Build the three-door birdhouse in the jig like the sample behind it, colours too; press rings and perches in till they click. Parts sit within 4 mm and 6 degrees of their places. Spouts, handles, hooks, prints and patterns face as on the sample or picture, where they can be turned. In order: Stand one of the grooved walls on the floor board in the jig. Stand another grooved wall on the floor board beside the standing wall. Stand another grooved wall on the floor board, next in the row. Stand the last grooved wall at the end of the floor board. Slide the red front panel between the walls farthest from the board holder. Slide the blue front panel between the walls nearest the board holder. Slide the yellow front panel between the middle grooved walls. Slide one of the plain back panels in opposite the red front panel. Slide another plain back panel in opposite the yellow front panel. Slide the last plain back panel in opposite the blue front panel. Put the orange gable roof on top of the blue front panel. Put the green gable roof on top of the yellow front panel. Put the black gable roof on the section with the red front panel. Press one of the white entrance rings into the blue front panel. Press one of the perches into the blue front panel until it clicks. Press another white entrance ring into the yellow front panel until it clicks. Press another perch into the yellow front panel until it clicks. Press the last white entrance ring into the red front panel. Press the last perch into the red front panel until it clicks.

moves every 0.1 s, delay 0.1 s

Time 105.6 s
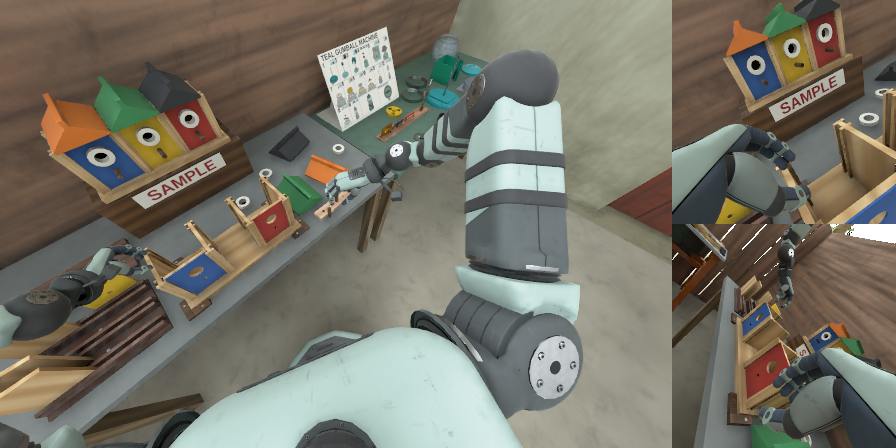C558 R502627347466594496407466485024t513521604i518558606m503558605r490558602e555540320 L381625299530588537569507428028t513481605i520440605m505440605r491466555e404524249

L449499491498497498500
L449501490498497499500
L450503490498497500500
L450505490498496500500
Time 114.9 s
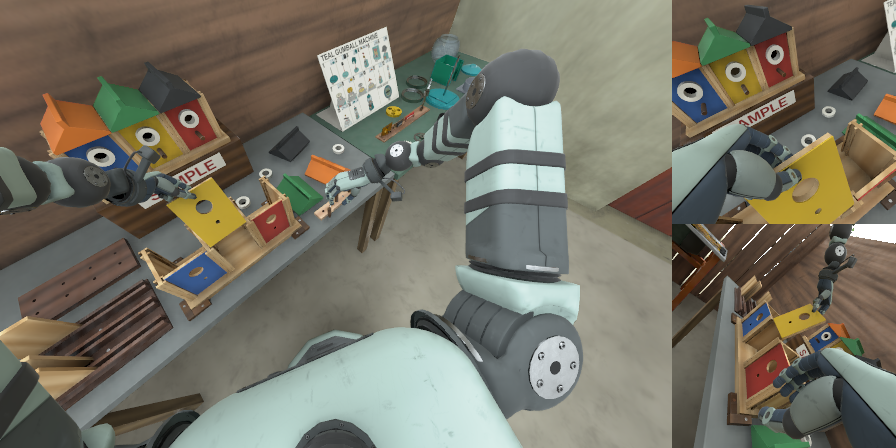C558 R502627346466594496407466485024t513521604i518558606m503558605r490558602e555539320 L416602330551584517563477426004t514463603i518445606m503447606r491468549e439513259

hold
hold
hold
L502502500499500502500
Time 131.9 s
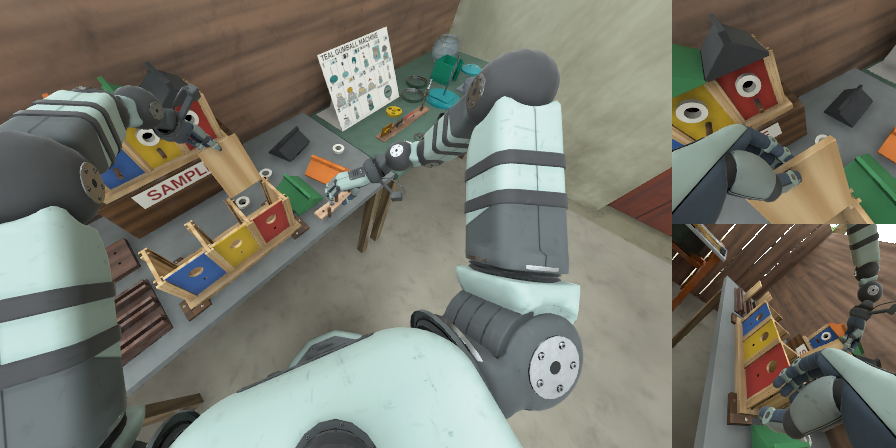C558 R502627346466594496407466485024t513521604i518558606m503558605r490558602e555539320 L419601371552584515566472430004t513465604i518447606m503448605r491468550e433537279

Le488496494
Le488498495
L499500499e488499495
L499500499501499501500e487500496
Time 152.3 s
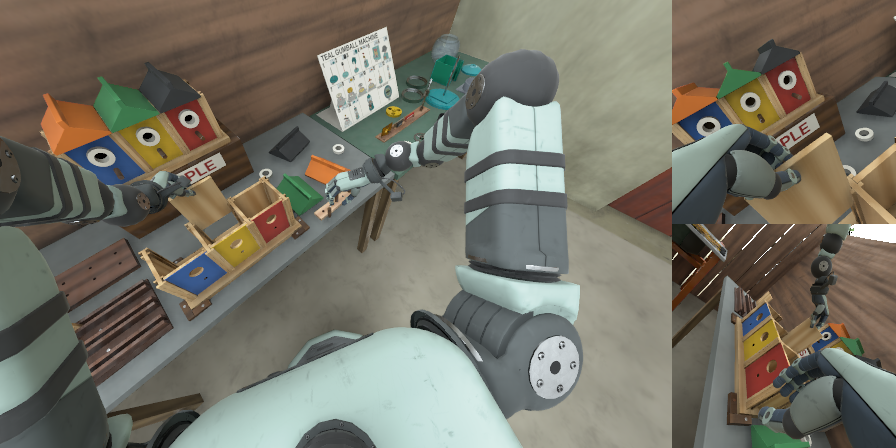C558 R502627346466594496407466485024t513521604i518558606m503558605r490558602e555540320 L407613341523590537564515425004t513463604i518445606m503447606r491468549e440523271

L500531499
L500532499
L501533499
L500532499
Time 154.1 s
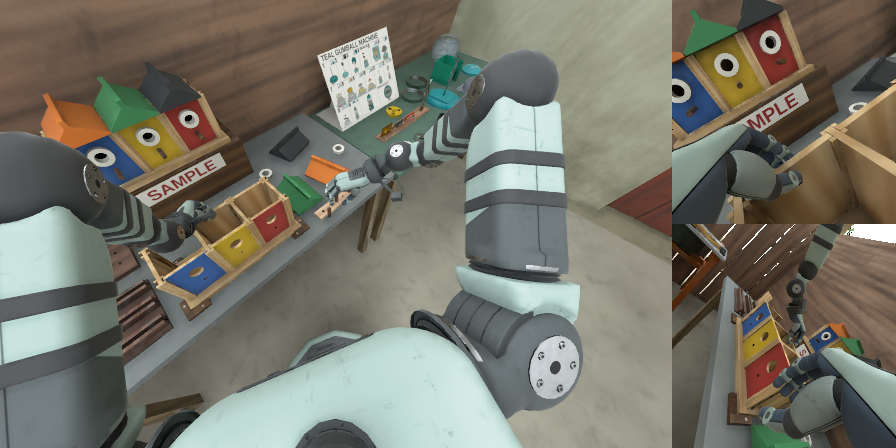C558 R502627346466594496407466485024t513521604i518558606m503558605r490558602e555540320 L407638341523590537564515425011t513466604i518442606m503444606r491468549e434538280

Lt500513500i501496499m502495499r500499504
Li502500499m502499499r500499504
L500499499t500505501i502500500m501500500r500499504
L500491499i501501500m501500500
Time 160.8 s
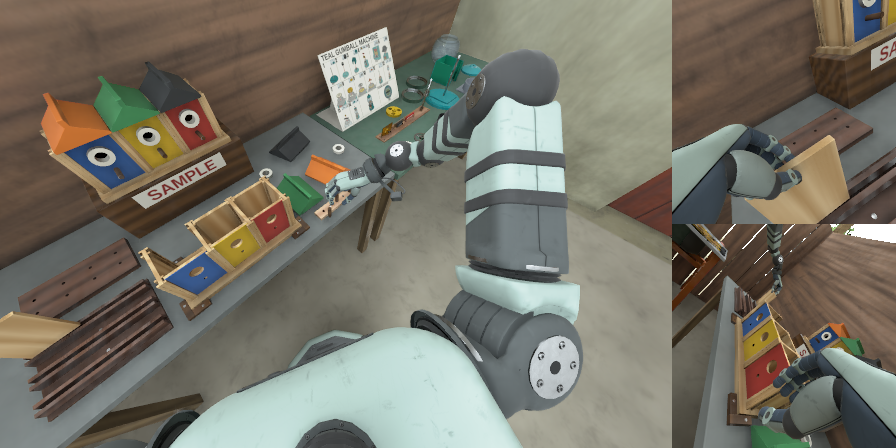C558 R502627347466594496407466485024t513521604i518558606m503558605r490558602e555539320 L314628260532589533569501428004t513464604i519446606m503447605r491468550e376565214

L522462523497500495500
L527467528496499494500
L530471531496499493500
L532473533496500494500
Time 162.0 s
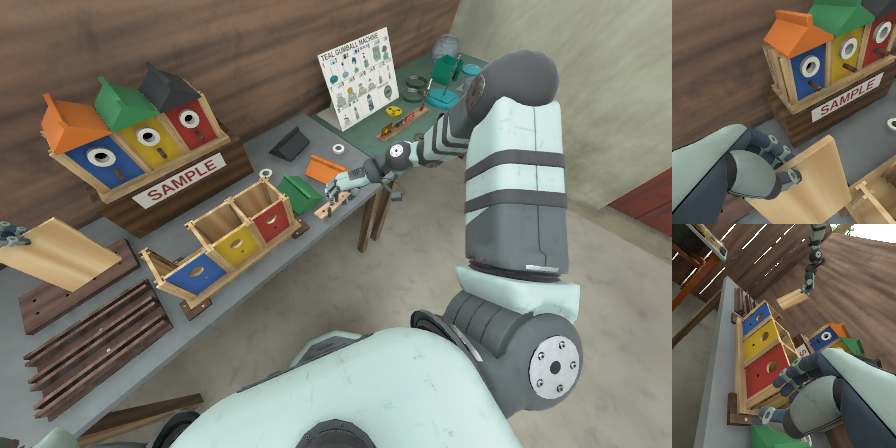C558 R502627347466594496407466485024t513521604i518558606m503558605r490558602e555540320 L352595302550585518566476429004t513463604i519446606m503447606r491468550e399527247

L535493538498501498500
L536499539498501498500
L536503539499501498500
L532505536499501498500
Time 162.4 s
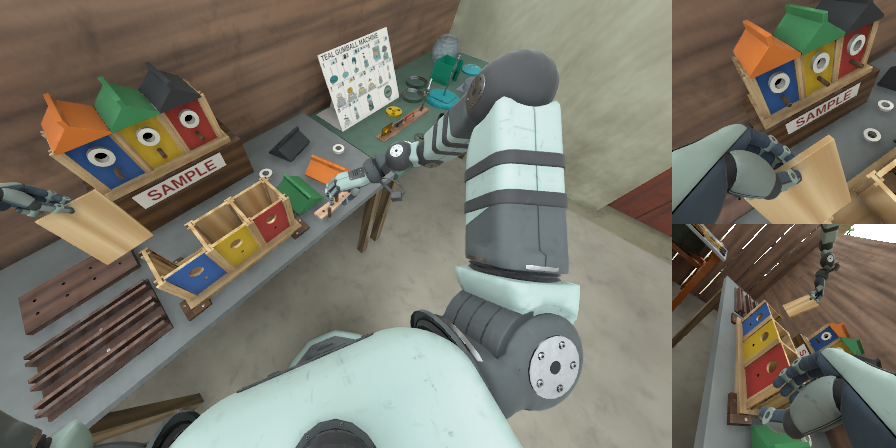C558 R502627346466594496407466485024t513521604i518558606m503558605r490558602e555539320 L366594319553584514564472429004t513463604i519446606m503447606r491468550e408526256

L528507530499501498500
L518509519
L509511508
L503508501
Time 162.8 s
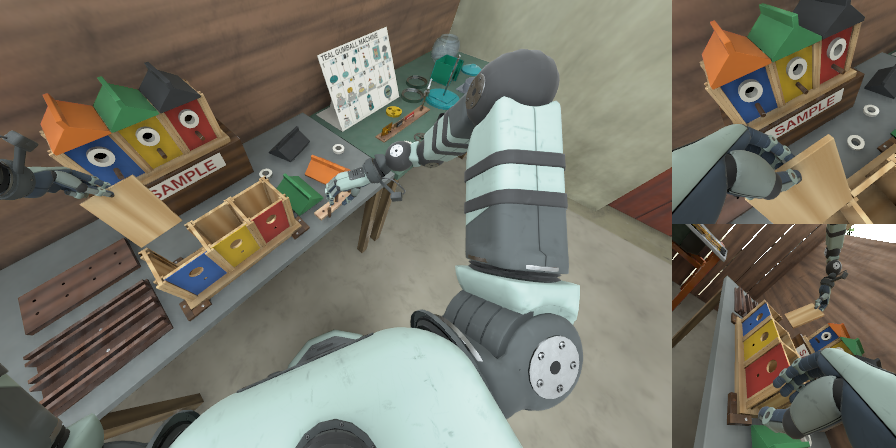C558 R502627346466594496407466485024t513521604i518558606m503558605r490558602e555539320 L374597328554583513563470429004t513463604i519446606m503447606r491468550e411527261

hold
L500501499
hold
L500501499
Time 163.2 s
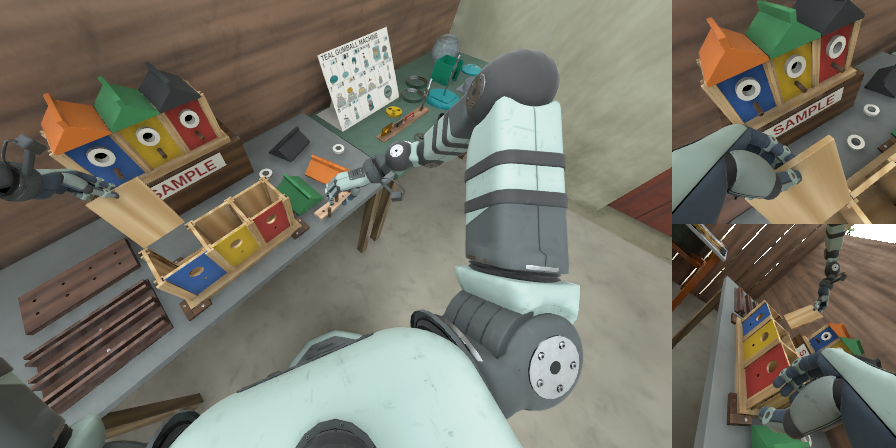C558 R502627346466594496407466485024t513521604i518558606m503558605r490558602e555539320 L375598328554583513563470429004t513463604i519446606m503447606r491468550e412528262

L501504498
L502507497500499501500
L502506497
hold
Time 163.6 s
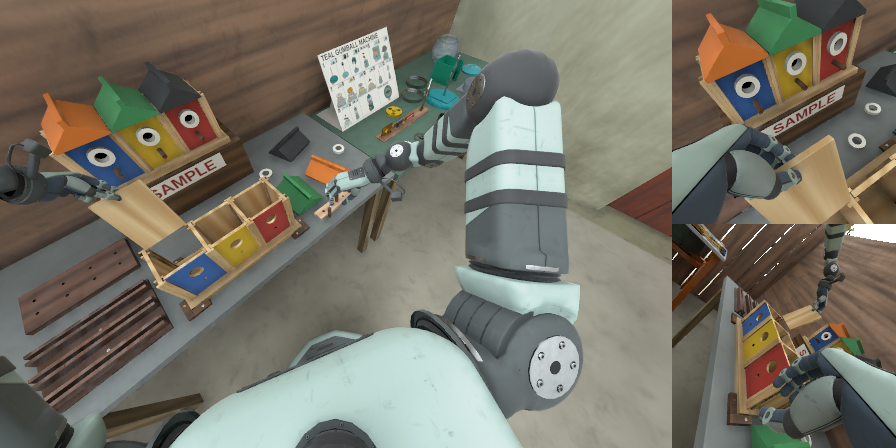C558 R502627346466594496407466485024t513521604i518558606m503558605r490558602e555539320 L375600328553583514564470429004t513463604i519446606m503447606r491468550e413528262

hold
hold
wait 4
L500501498
hold
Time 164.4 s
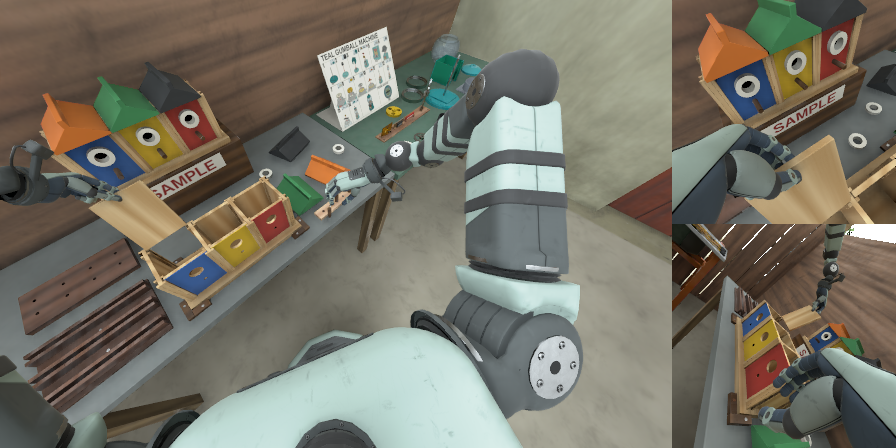C558 R502627346466594496407466485024t513521604i518558606m503558605r490558602e555539320 L375600328553584513564470429004t513463604i519446606m503447606r491468550e413528262

hold
hold
hold
L501501499
L501503499
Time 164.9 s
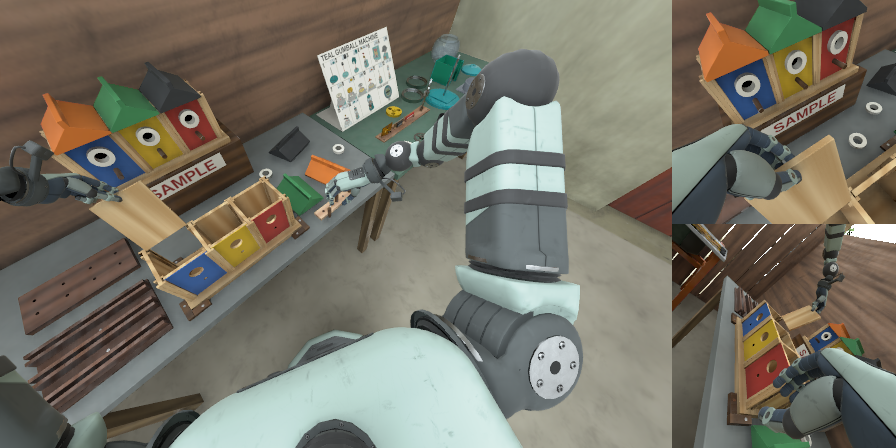C558 R502627346466594496407466485024t513521604i518558606m503558605r490558602e555539320 L375601327553583514564470429004t513463604i519446606m503447606r491468550e413528262

L501504499
L500503498
L500501498499500501500
L501501500498500502500
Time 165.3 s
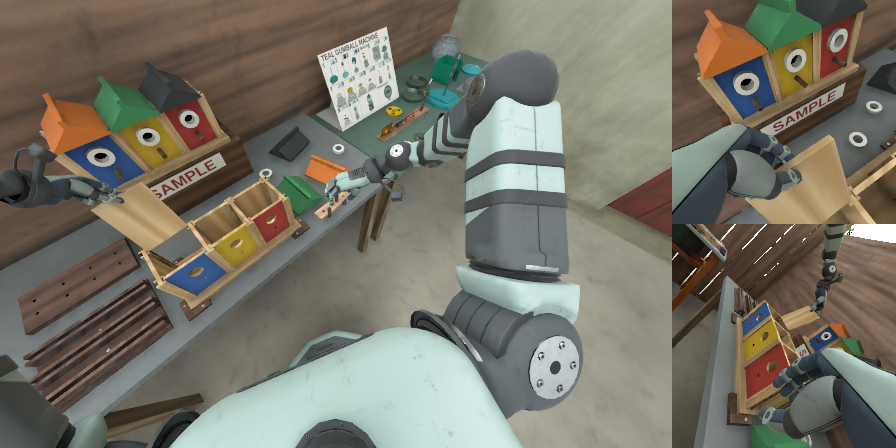C558 R502627346466594496407466485024t513521604i518558606m503558605r490558602e555539320 L375602327553584513564470429004t513463604i519446606m503447606r491468550e413528263

L504502502498500503500
L504502501500500504500
L504500499504500505500
L506498494508501507500e517492503
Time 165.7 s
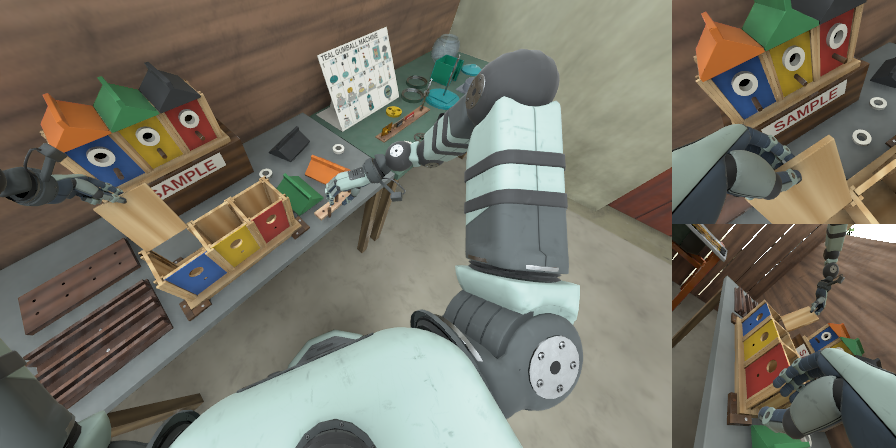C558 R502627346466594496407466485024t513521604i518558606m503558605r490558602e555539320 L376602328548587513566474429004t513463604i519446606m503447606r491468550e417527264

L510497489510502508500
L512497487510500509500
L512498488509497510500
L512499488509499510500
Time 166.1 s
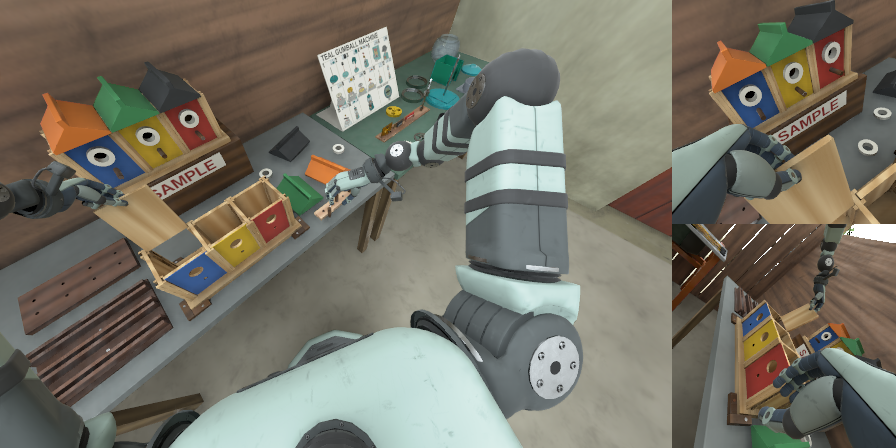C558 R502627346466594496407466485024t513521604i518558606m503558605r490558602e555539320 L380601324537589526568493427004t513463604i519445606m503447606r491468550e427521265

L512499487509501509500
L511501487508501508500
L509502489506500507500
L507503492503500503500
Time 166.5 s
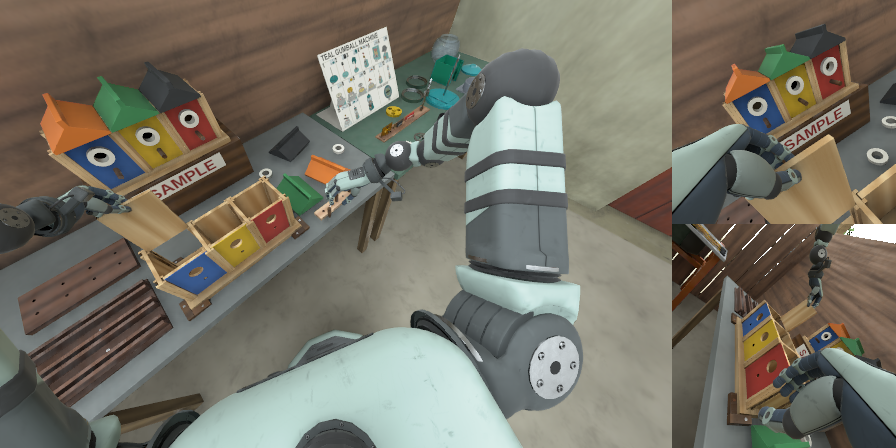C558 R502627347466594496407466485024t513521604i518558606m503558605r490558602e555539320 L384601320526590536567510427004t513463604i519445606m503447606r491468550e433518264

L504503496500500499500
hold
hold
hold
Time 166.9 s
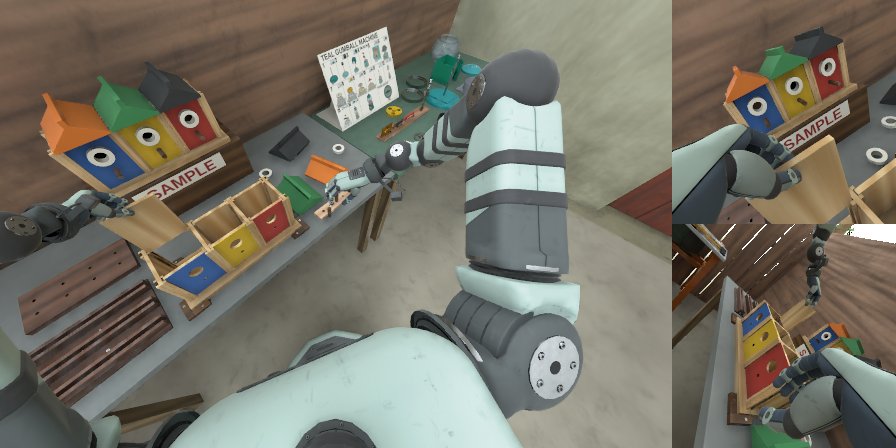C558 R502627346466594496407466485024t513521604i518558606m503558605r490558602e555539320 L385602319526590536567509427004t513463604i519446606m503447606r491468550e433518263

hold
L500507498
L500514498
L500520499
L501522499501500500500
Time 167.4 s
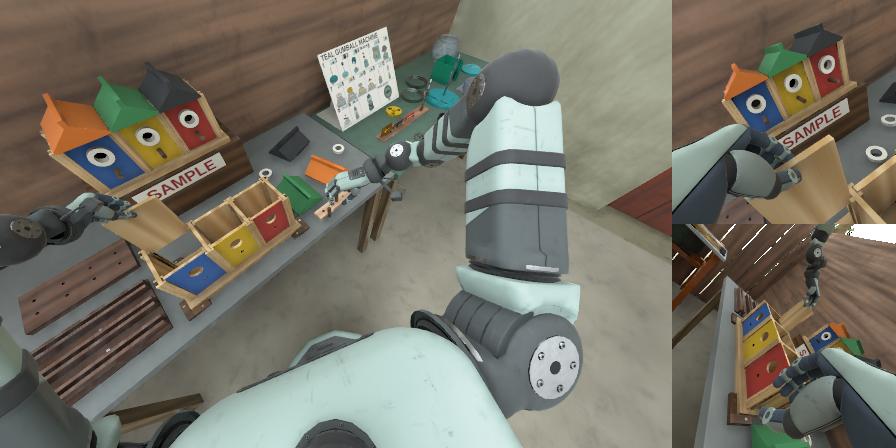C558 R502627346466594496407466485024t513521604i518558606m503558605r490558602e555539320 L385606319526590536567509427004t513463604i519446606m503447606r491468550e431520265

L501524499
L501526498e491516512
L501528499
L501531499
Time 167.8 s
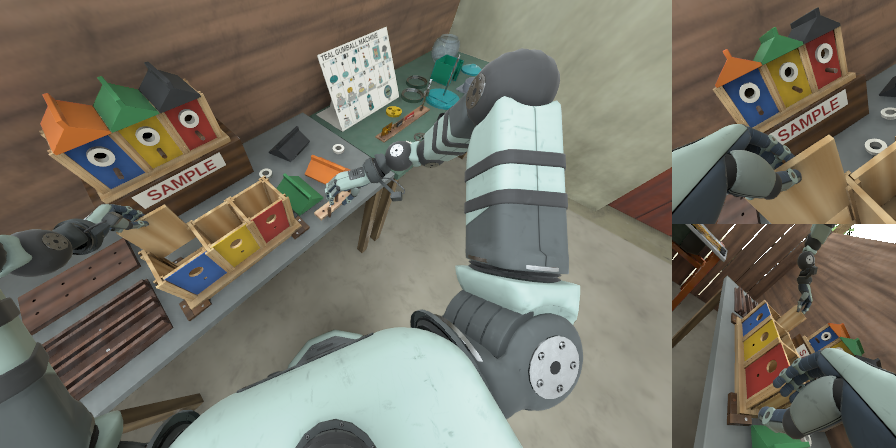C558 R502627347466594496407466485024t513521604i518558606m503558605r490558602e555539320 L385616319527589536567510427004t513463604i519446606m503447606r491468550e426527270

L501533499
L500533499
L500531499
L501528499
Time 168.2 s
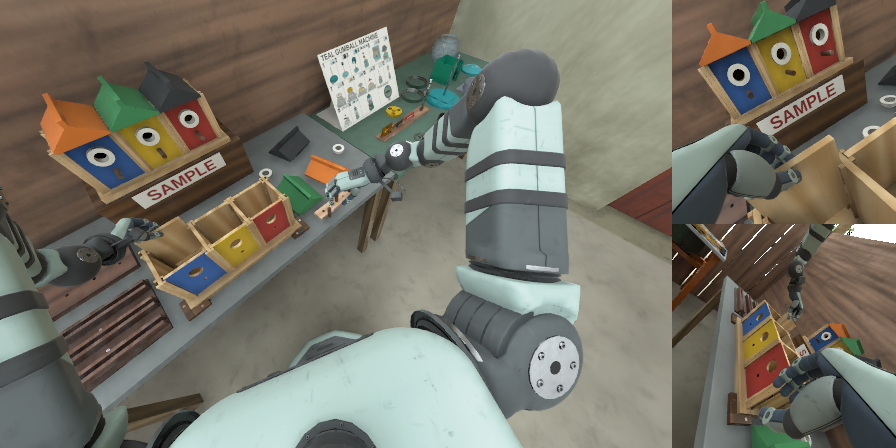C558 R502627346466594496407466485024t513521604i518558606m503558605r490558602e555539320 L385630319527589536567510427004t513463604i519446606m503447606r491468550e421535274

L501521499
L501513499
L500506499
L500502499
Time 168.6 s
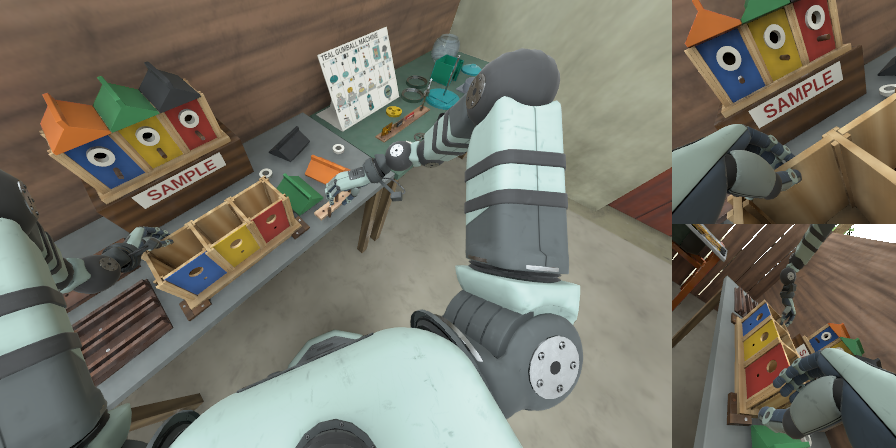C558 R502627346466594496407466485024t513521604i518558606m503558605r490558602e555539320 L385637319526589536567510427004t513463604i519446606m503447606r491468550e418540275

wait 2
Lt500498499i500504499m500504499
L500500499t500501500i500501500m500501500
Li500499500m500499500
L501500499
Lt500500499i500498500m500499500
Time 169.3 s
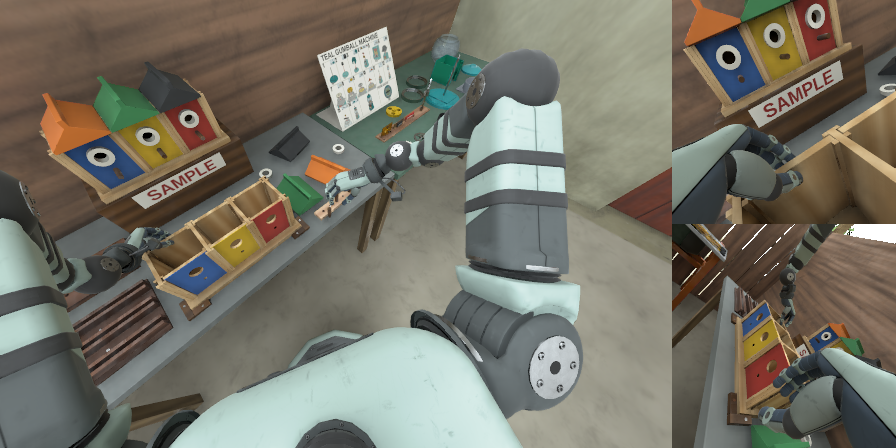C558 R502627346466594496407466485024t513521604i518558606m503558605r490558602e555539320 L385637319527589536567510427008t513466604i519444606m502445606r491468550e418540275

Lm500499500
Lt500505500i500495500m500495500
L500497499t499512500i500494499m501492499r500499503
L500491499t499512501i501497500m502495500r500499504
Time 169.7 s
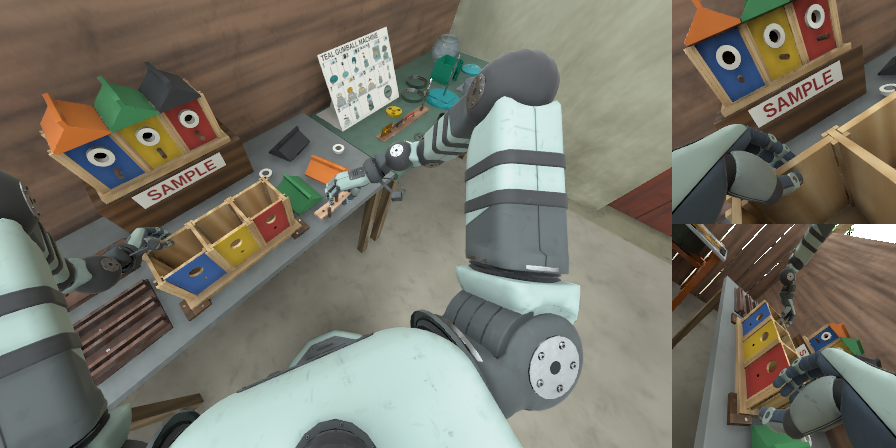C558 R502627346466594496407466485024t513521604i518558606m503558605r490558602e555539320 L385637319527589536567510427017t513470604i519440606m503441606r491468550e419540275

L500485499i501500500m502499500
L501480499i501503500m502502500r500499503
L501480498
L501484499i500503500m501503500e509490497
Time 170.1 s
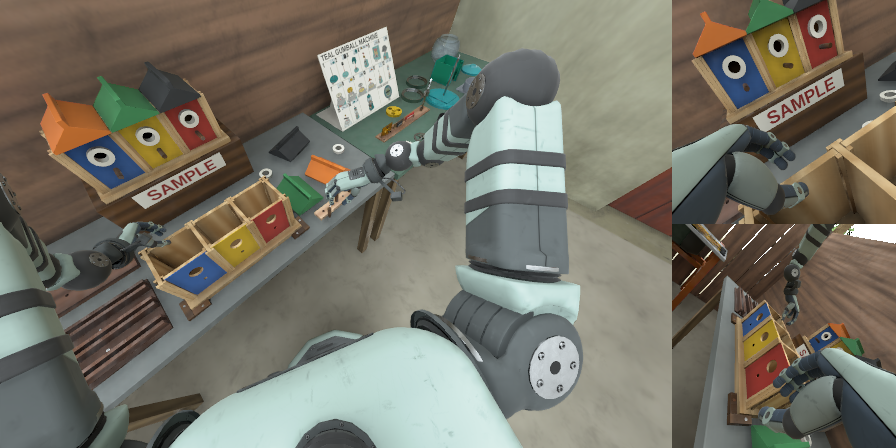C558 R502627346466594496407466485024t513521604i518558606m503558605r490558602e555539320 L385629319526589536567510427025t512478605i520441606m505440606r491467554e421534273

L500491499r500499501
hold
L500499499
hold
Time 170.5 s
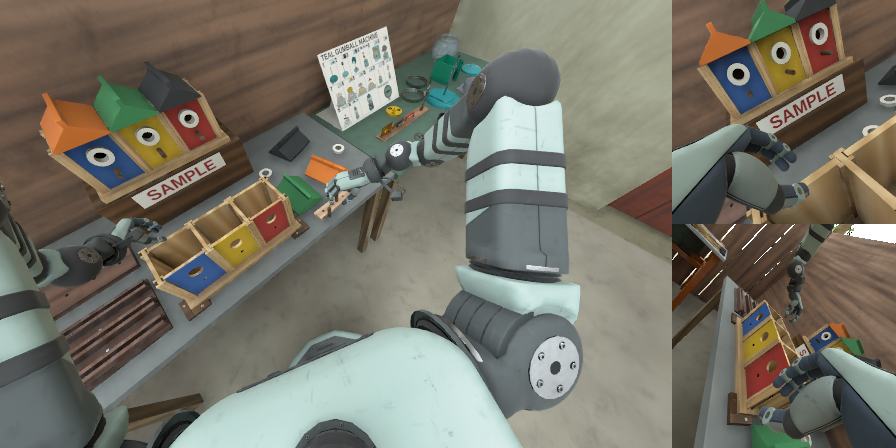C558 R502626346466594496407466485024t513521604i518558606m503558605r490558602e555539320 L385626319527589536567510427023t512478605i520443606m506442606r491466555e423532273

hold
R500498499e500498501 L500499499e500498501
R500492499e500492501 L500492499e500492501
R500483499e500484500 L500483499e500483501
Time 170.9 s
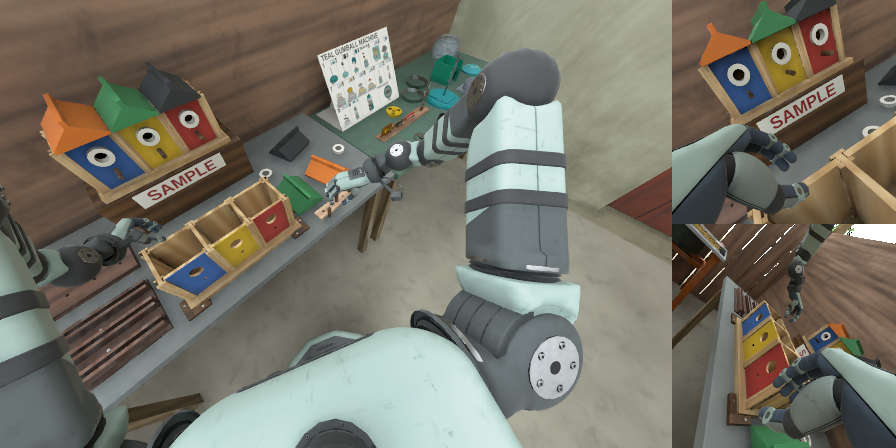C558 R502626346466594496407466485024t513521604i518558606m503558605r490558602e555539320 L385626319526589536567510427023t512478605i520443606m506442606r491466555e423532273

R501477499e500479500 L501478499e501478500
R501476498e500477500 L501476499e501477500
R500480499e500480501 L501480499e500479501
R500487499e500486502 L500486499e498485501
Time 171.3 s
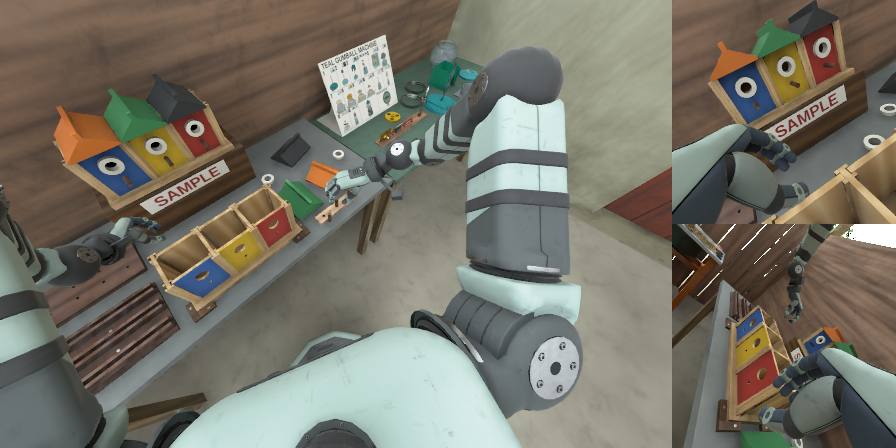C558 R502626347466594496407466485024t513521604i518558606m503558605r490558602e555539320 L386626319526589536567510427023t512478605i520443606m506442606r491466555e423532273

R500495499
hold
hold
hold
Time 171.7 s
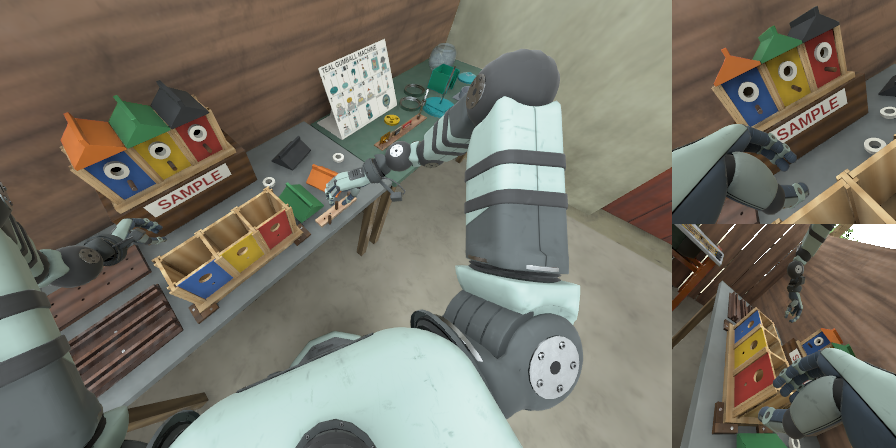C558 R502626346466594496407466485024t513521604i518558606m503558605r490558602e555539320 L385627319527589536567510427023t512478605i520443606m506442606r491466555e423532273

hold
B500500501
B501498506
B502494515
B503489525
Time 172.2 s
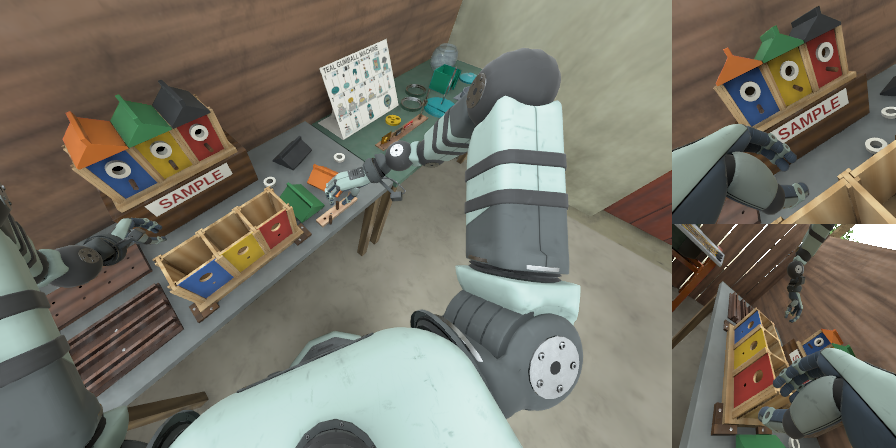C558 R502626346466594496407466485024t513521604i518558606m503558605r490558602e555539320 L386626319527589536567510427023t512478605i520443606m506442606r491466555e423532273

B504485535
B505481544
B506478552
B507476559
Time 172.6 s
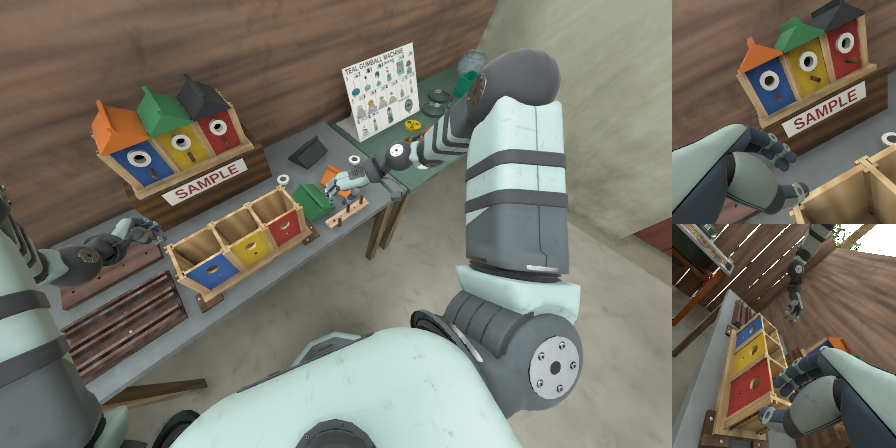C558 R502626346466594496407466485024t513521604i518558606m503558605r490558602e555539320 L385626319527589536567510427023t512478605i520443606m506442606r491466555e423532273

B509473566
B510471571
B510468576
B510467579
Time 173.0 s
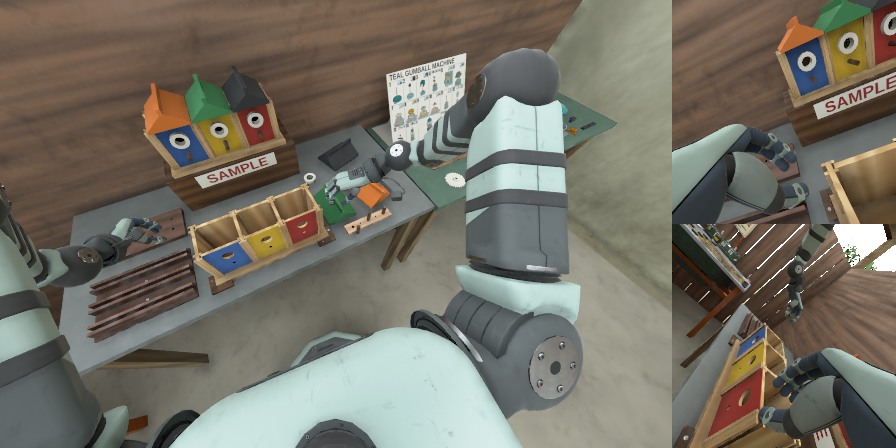C558 R502626346466594496407466485024t513521604i518558606m503558605r490558602e555539320 L385627319527589536567510427023t512478605i520443606m506442606r491466555e423532273

B511466583
B511466584
B511466583
B511466582
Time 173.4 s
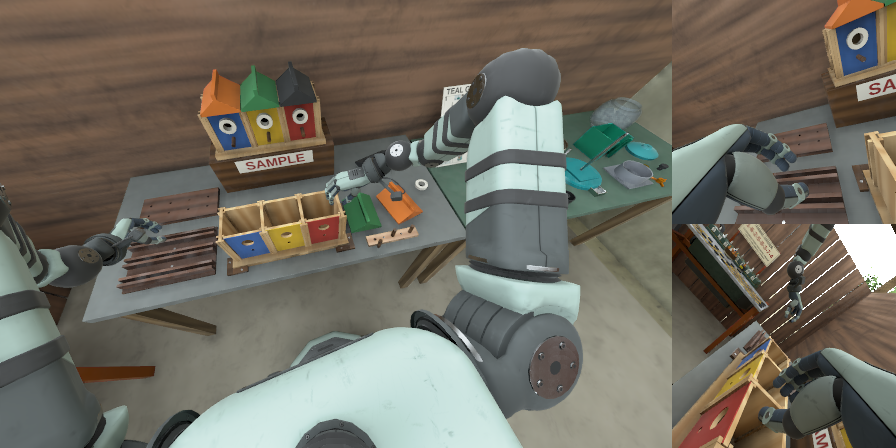C558 R502626346466594496407466485024t513521604i518558606m503558605r490558602e555539320 L385626319527589536567510427023t512478605i520443606m506442606r491466555e423532273

B511467580
B510469576
B510471571
B509473567
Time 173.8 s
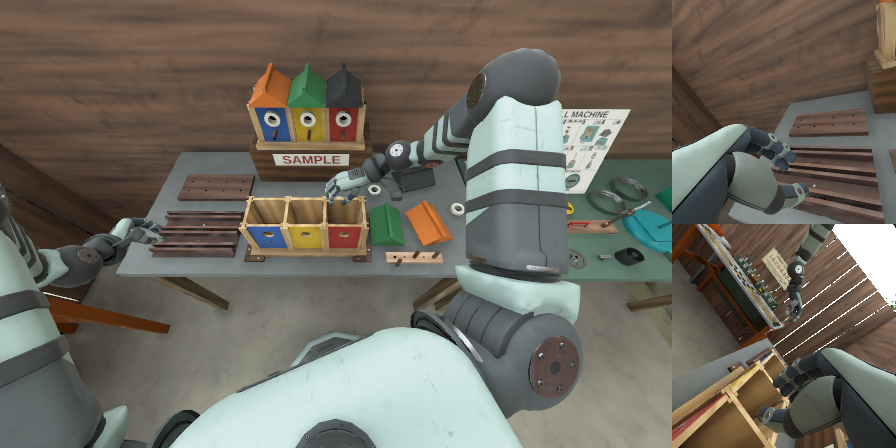C558 R502626346466594496407466485024t513521604i518558606m503558605r490558602e555539320 L385626319527589536567510427023t512478605i520443606m506442606r491466555e423532273

B508475560
B506478552
B505482544
B504486536
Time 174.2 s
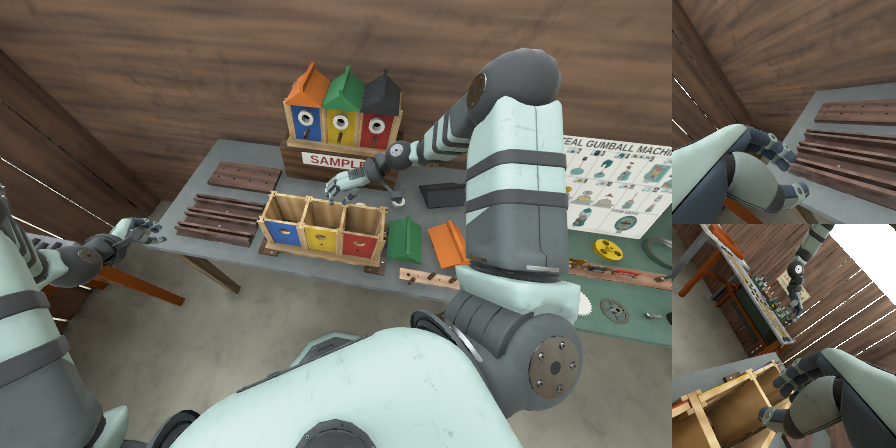C558 R502626346466594496407466485024t513521604i518558606m503558605r490558602e554539320 L385626319526589536567510427023t512478605i520443606m506442606r491466555e423532272

B503489526
B502493516
B501497507
hold
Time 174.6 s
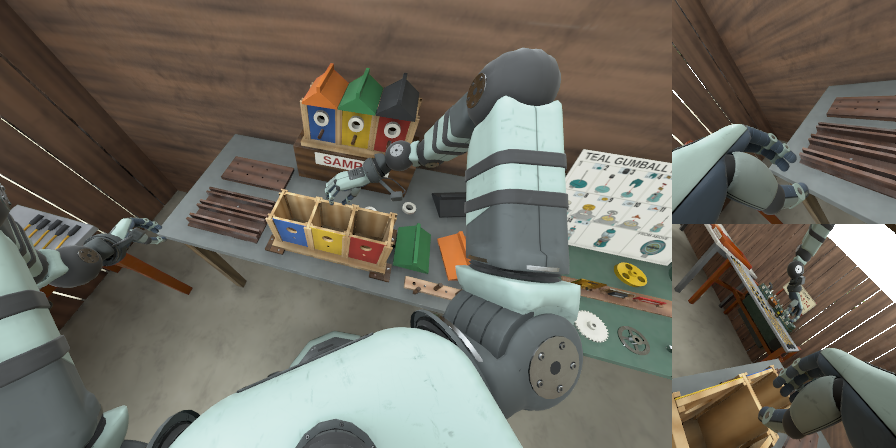C558 R502626346466594496407466485024t513521604i518558606m503558605r490558602e555539320 L385626319526589536567510427023t512478605i520443606m506442606r491466555e423532272

hold
hold
Rt500497501i500505501m500502500
Rt499487502i501515502m500510502r500490494
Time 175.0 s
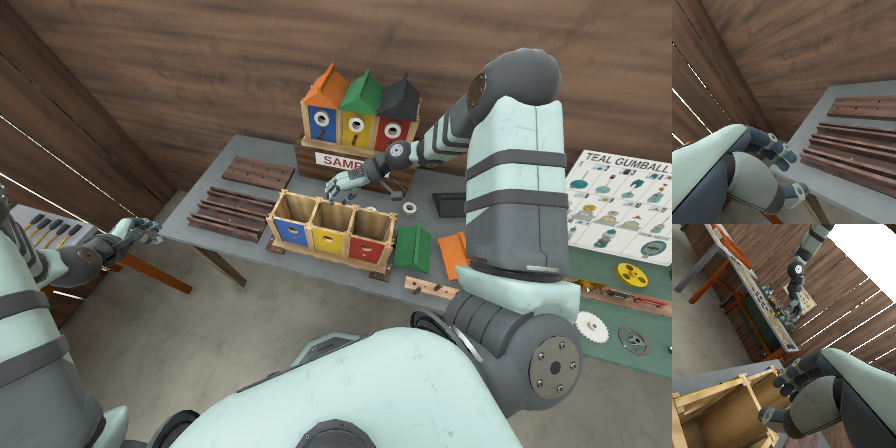C558 R502626346466594496407466485026t513520605i518559606m503558605r490558602e555539320 L385626319527589536567510427023t512478605i520443606m506442606r491466555e423532273

Rt500477501i502522501m501521502r501480480
Rt500474498i502525498m502527500r502477464
Rt500481497m502522498r502487462
hold
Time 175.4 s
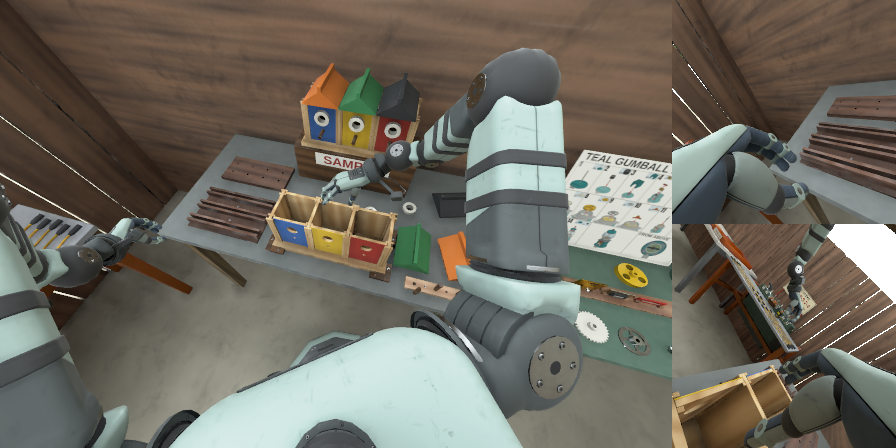C558 R502626346466594496407466485079t513494605i520585606m505585607r491533567e555539320 L385626319527589536567510427023t512478605i520443606m506442606r491466555e423532273

Rr500500491
Ri500503499r500501497
R502501499t500505501i500499500m500498500
R509502498t500509501i500495500m500495499 L502501499501503501500
R519504497500500499500t500511501i500492501m500492500 L504502499502507502500
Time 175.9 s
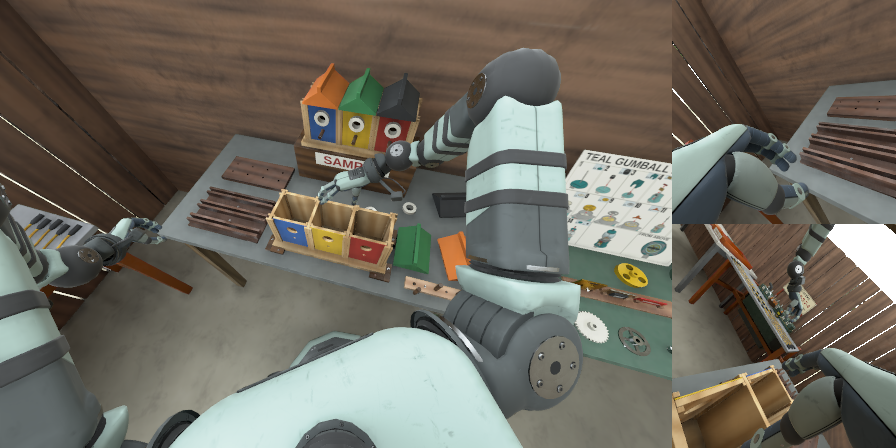C558 R502627346466594496407466485081t512493604i520586605m505589605r492534556e556539320 L386626319527589536567510426023t512478605i520443606m506442606r491466555e423532273

R532506496499501498500t500511500i500491500m500490500 L506503499503511503500
R542509496499501497500t500511500i500490500m500489500 L508504498503514503500
R549511495499501496500t500511500i500490500m500489500 L510505498503517504500
R551511494499501496500t500511500i500490500m500489500 L511505499504518504500
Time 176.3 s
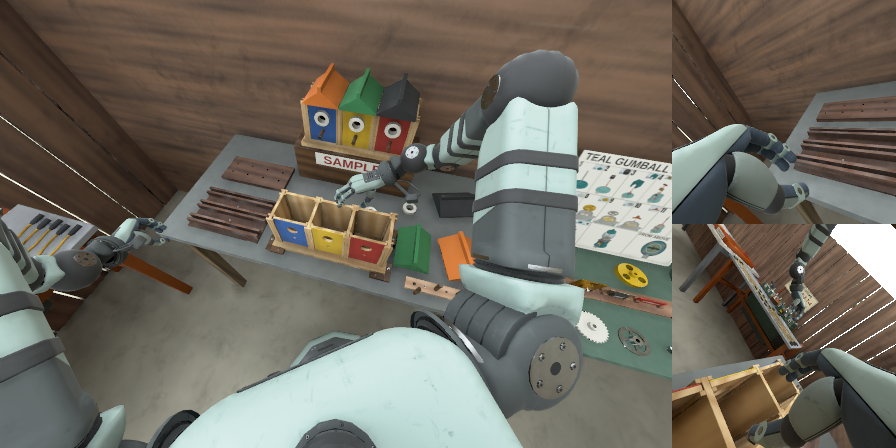C558 R517629345469595495406469486056t512507605i520574606m505576605r492534556e563540319 L388628319529589535553515416023t512478605i520443606m506442606r491466555e417536272

R552512493499501496500t500506500i500489500m500489500 L510505499505519504500
R552513492499501495500t500504500i500496500m500495500 L510505499505519504500
R552514491499501495500t500503500i500496500m500495500 L510506498504518505500
R552514491499501495500t500503499i500497499m500498499r500500499 L511506498504518505500e483508492
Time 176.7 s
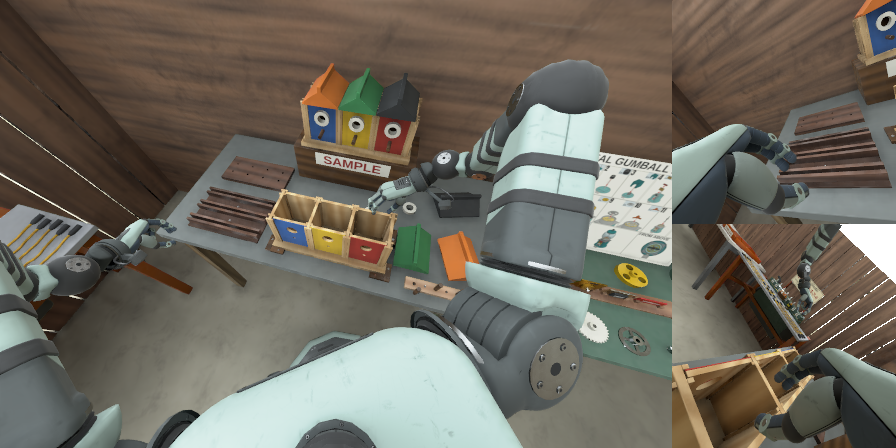C558 R539634343475597494404474489037t512515605i520564606m505565605r492534556e572542317 L393630319532589532527524407023t512478605i520443606m506442606r491466555e410541271

R552515491499502494500t501515497i500490498m500492498r500500498 L511505499504519504500e478506486
R551515490499502494500t500501500i500499500m500498500r500499500 L510504499504519504500e480507487
R550516489499501494500t501507499i500497500m500496500r500500499 L510505498504518504500e483509490
R550517489499501494500t500493501i500504501m500502501r500500501 L511506499504518505500e486509492
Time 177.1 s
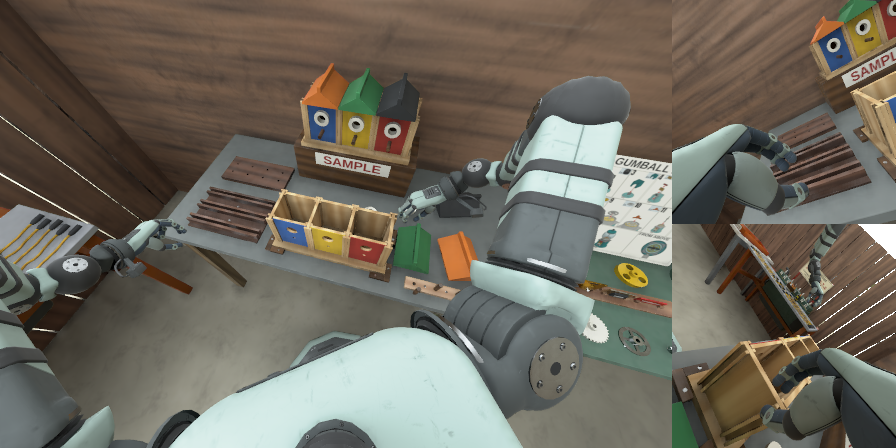C558 R561641339482598493402482491025t513522604i520559605m505560604r492534555e581547316 L397632318535590528499530405023t512478605i520443606m506442606r491466555e402544266

R550518489499502494500t500495501 L511505499504518505500e487509492
R550519489499502494500 L510505499504518504500e486510491
R549520489499502494500 L510505499504518504500e488510493
R549521489500502494500 L510505499504519505500e490511495
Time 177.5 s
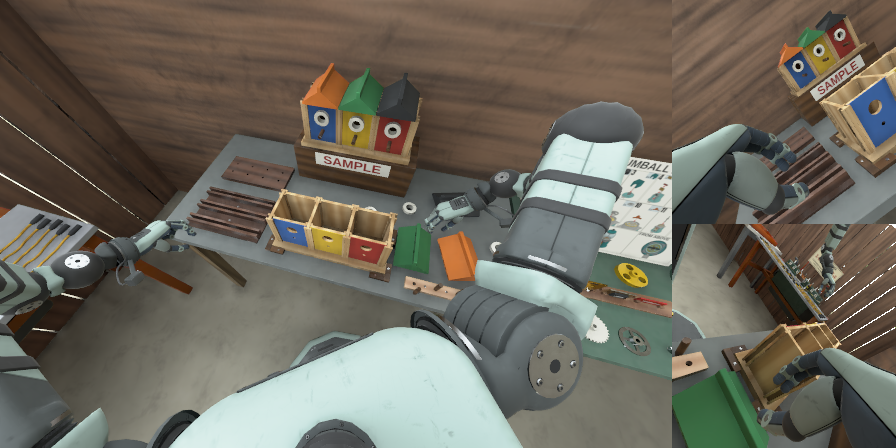C558 R582648335490599492401490494031t513518605i520561605m505561605r492534556e591555312 L402634318536590524472535410023t512478605i520443606m506442606r491466555e396548262

R548523489500502495500 L511505499504519505500e493510497
R546524489500502496500 L511505499504518504500
R543524490500502496500 L511505499504518504500
R537522491500502496500 L511506498504518504500e497512502
